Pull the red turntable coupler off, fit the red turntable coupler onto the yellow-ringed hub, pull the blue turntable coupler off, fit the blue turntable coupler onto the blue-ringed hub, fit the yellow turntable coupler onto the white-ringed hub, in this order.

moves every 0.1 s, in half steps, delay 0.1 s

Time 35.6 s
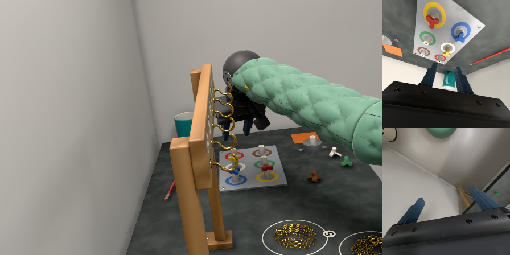C518 R663555517500600500425500434110e748410547 L512591508488582555402500478042e584555368

done
